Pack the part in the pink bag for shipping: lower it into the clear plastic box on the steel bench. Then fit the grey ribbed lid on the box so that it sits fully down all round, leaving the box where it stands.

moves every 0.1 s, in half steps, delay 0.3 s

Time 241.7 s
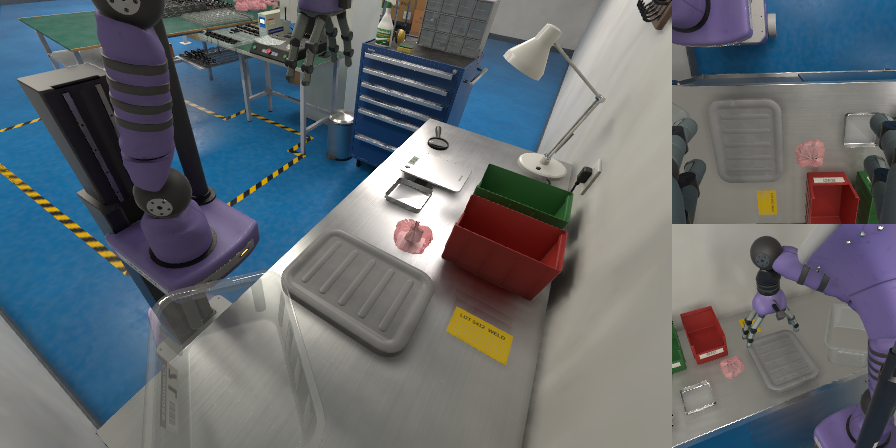C544 R498553415500600500554500584126t518426647i518574647m482574647r482426647e427525390

hold
R510510497t500505500i500495500m500495500r500505500
R528528493
R543546490
R551554487t500503500i500496500m500496500r500504500
R557562483t500503501i500494501m500494501r500506501
R565570482t500516504i500474504m500474504r500526504
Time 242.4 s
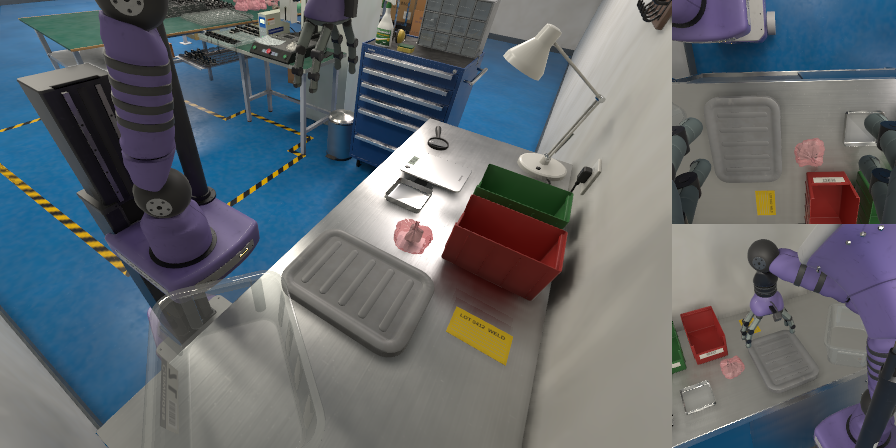C544 R502557414500600500554500584122t518431647i518569647m482569647r482431647e428525390

R571574481t500501500i500497500m500497500r500503500
R573576481t500512501i500482501m500482501r500518501
R573578481t500493497i500513497m500513497r500487497
R573578481
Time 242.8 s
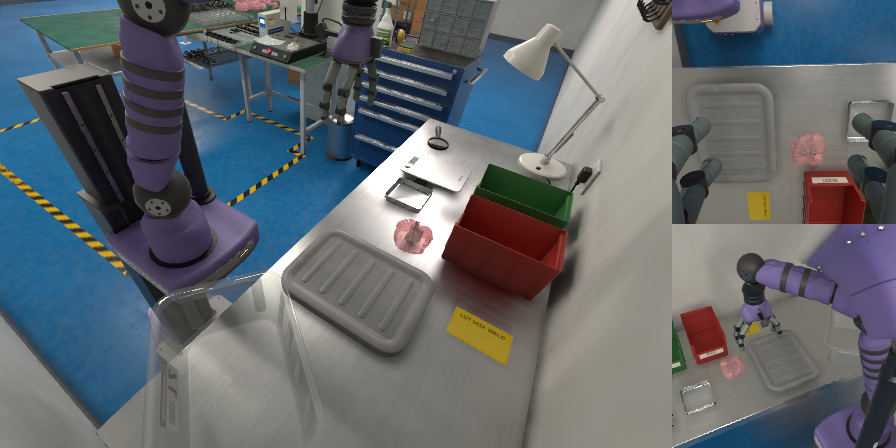C544 R516572410500600500554500584099t518440649i518555649m482555649r482445649e436526391

R573578481
R571580481
R569580482
R567578484
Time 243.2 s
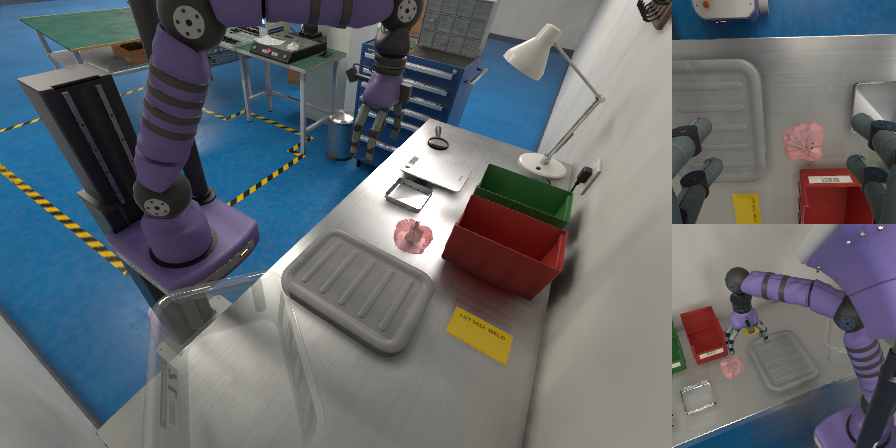C544 R532590406499600500554500584111t518436647i518562648m482562648r482438648e449531391

R561574484
R555570485
R551564487
R545560490
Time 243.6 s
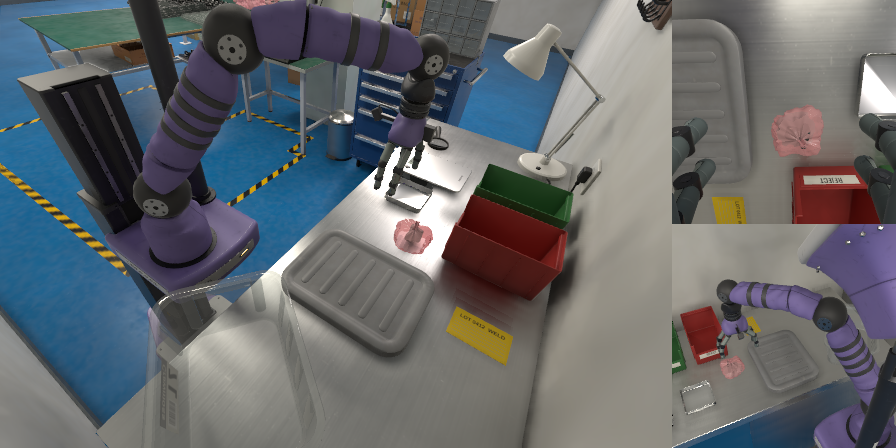C544 R548607402499600500554500584116t518434646i518566647m482566647r482434647e464539391

R539552490
R535546491
R531542491
R526536494
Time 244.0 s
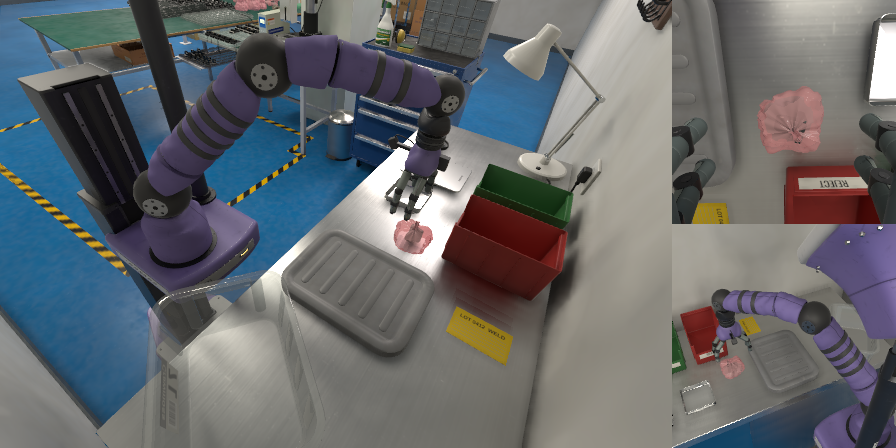C544 R559622399500600500554500584116t518434646i518566647m482566647r482434647e476547391

R516524497
R506510499
hold
hold
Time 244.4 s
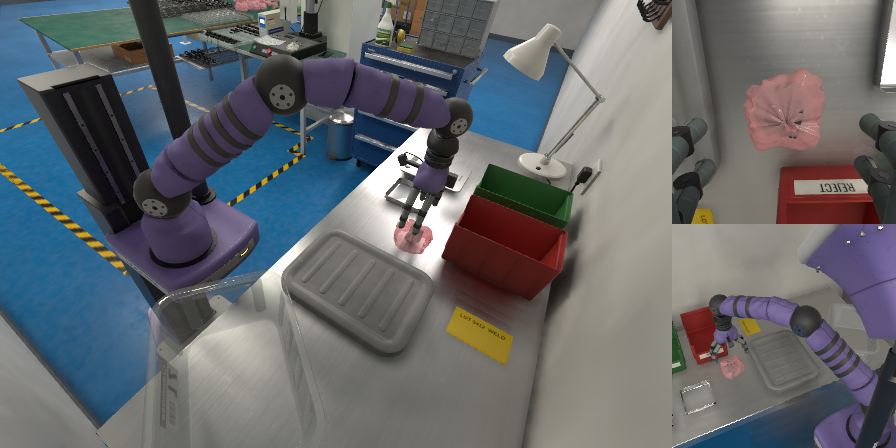C544 R565630397500600500554500584116t518434646i518566647m482566647r482434647e483555390

hold
hold
R498522500
R498544500
R498554500
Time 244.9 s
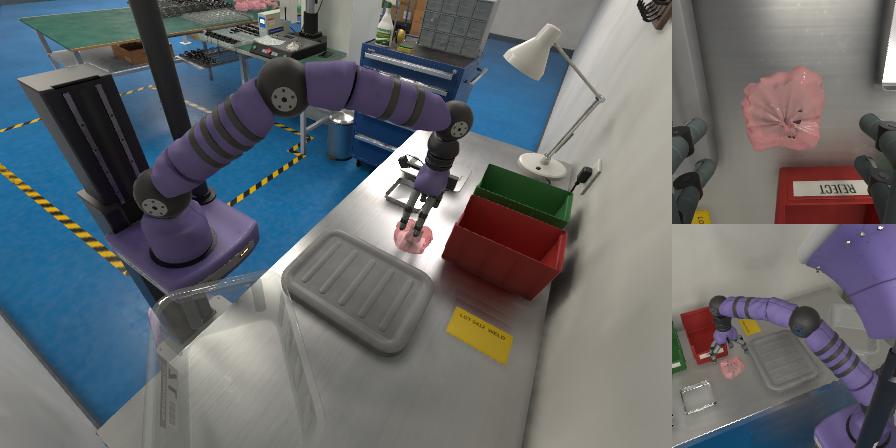C544 R565631397500600500554500584116t518434646i518566647m482566647r482434647e484556390

R498554502t500504500i500498500m500498500r500502500e509510509
R498550502t500510500i500492500m500492500r500508500
R498542500t500513500i500489500m500489500r500511500
R500534498i500489500m500489500r500511500
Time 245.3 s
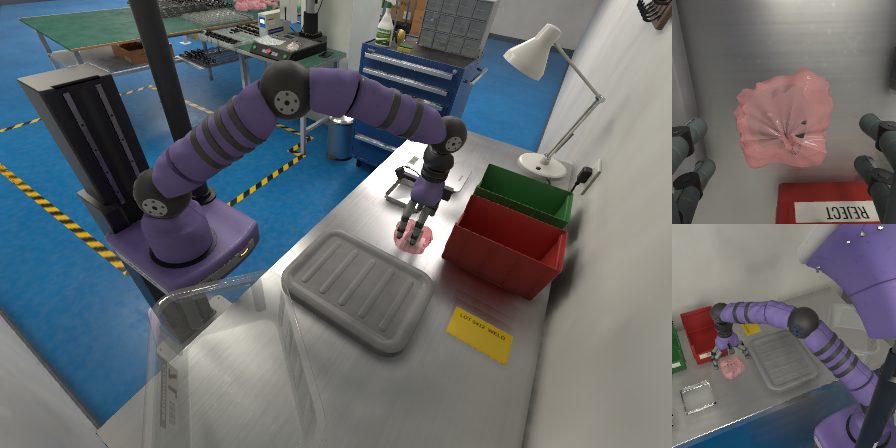C544 R565641397500600500554500584116t518434646i518566647m482566647r482434647e485557390

R500528500t500506500i500489500m500489500r500511500
R500516500t500503500i500489500m500489500r500511500
Rt500504500i500489500m500489500r500511500
Rt500506500i500488500m500488500r500512500
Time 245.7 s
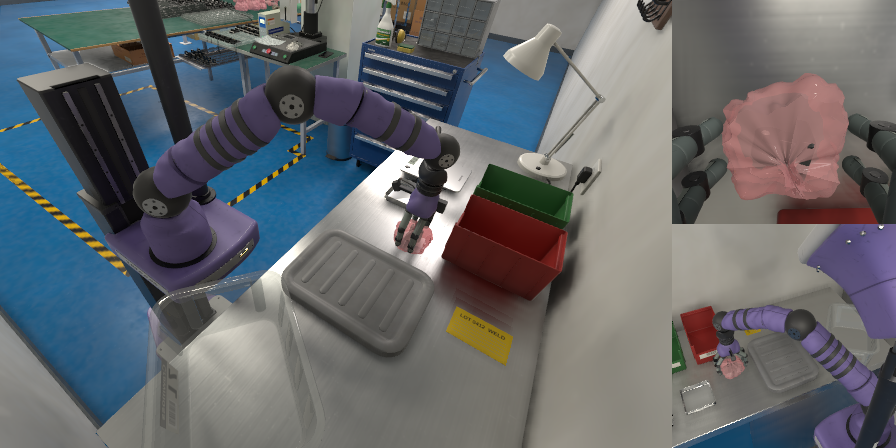C544 R565650398500600500554500584091t518447646i518554647m482554647r482446647e487559391

R500500500t500501500i500495500m500495500r500505500
Rt500502500i500495500m500495500r500505500
Rt500503500i500495500m500495500r500505500
Rt500505500
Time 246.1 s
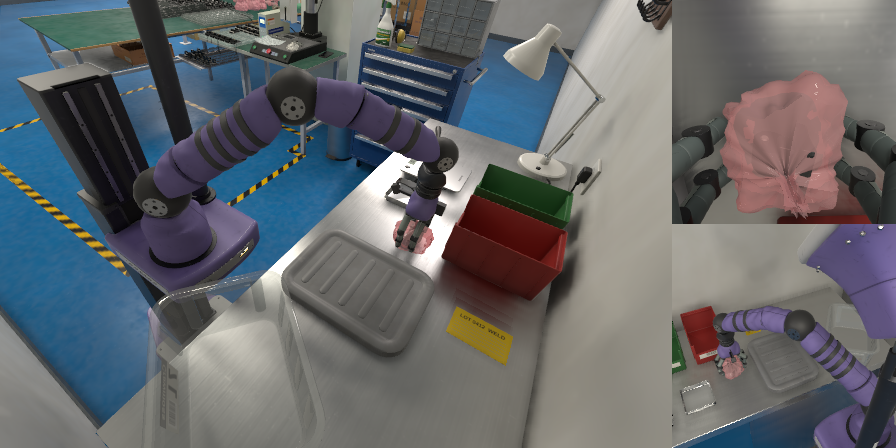C544 R565651398500600500554500584075t518452646i518543647m482542647r482457647e487560391

Rt500506500i500495500m500495500
Rt500505500i500495500m500495500r500505500
Rt500505500i500495500m500495500
Rt500505500i500495500m500495500r500505500
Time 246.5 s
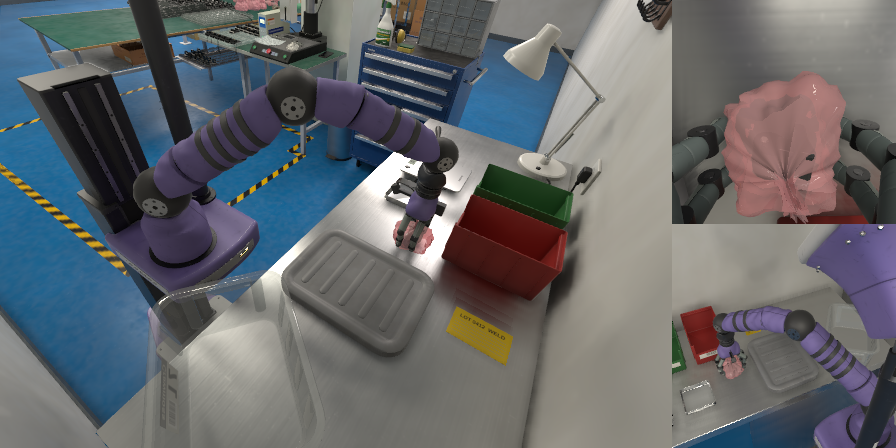C544 R565651398500600500554500584070t518454646i518540647m482540647r482459647e487560391

Rt500505500i500495499m500495499r500505499
Rt500505500i500495499m500495499
Rt500505500i500495500m500495500r500505500
Rt500505500i500495500m500495500r500505500
Rt500505500m500495500
Rt500505500i500495500m500495500r500505500
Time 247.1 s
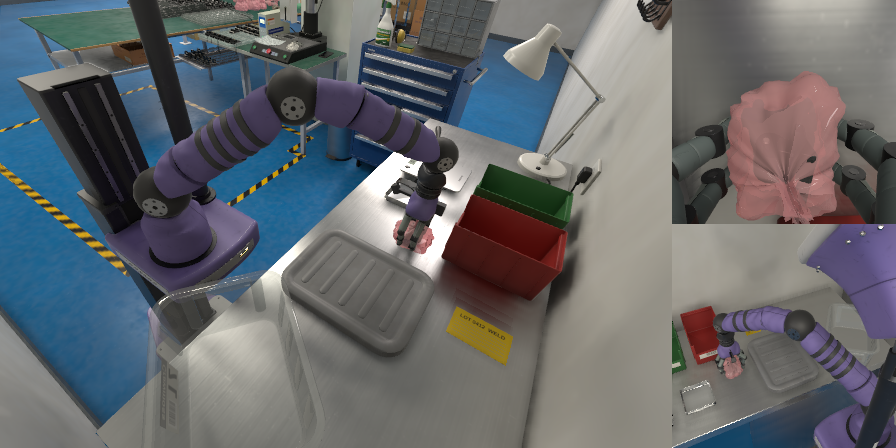C544 R565651398500600500554500584059t518461647i518536646m482535647r482463647e487560391

Rt500505500i500495500m500494500r500505500
Rt500505500i500495500r500505500
Rt500505500i500494500m500494500r500506500
Rt500506499m500494499
Ri500494499m500494499r500506499
Rt500506499i500493499m500493499r500506499
Rt500505500
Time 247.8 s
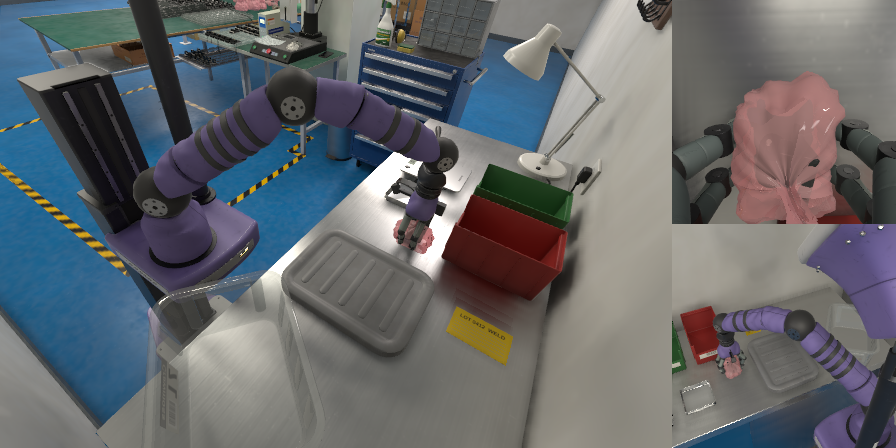C544 R565651398500600500554500584049t518467647i518532647m482531647r482466647e487560391

Rt500505500r500506500
Rt500505500i500494500m500494500
Rt500506500
Ri500494499m500494499r500507499
Rt500506499i500493499m500493499
Rt500501499i500493499m500492499r500507499
Rm500498499
